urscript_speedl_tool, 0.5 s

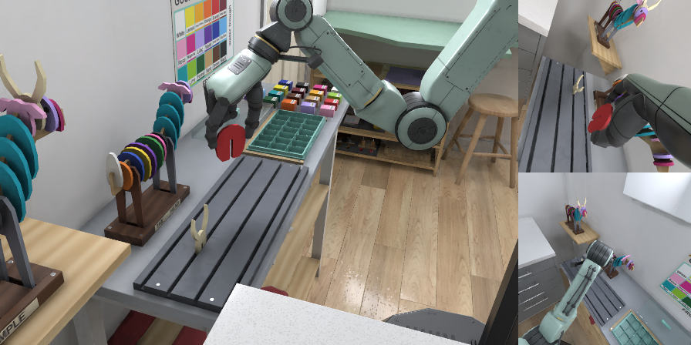R -43 412 860, -11 99 9, -78 -3 -62, 44, tips 19 13 149, 20 98 150, 8 54 76, -13 52 68. Base. Camera 580, 2 50 87, 100 -3 0

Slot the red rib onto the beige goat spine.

speedl(in_tool([-0.071, 0.098, -0.060, 0.10, -0.01, 0.72]), a=5)
rq_move(193)
set_thumb([0.000, 0.000, 0.000])
set_index([0.000, 0.000, 0.000])
set_middle([0.000, 0.000, 0.000])
set_ring([0.000, 0.000, 0.000])
set_base([0.000, 0.000, 0.000])
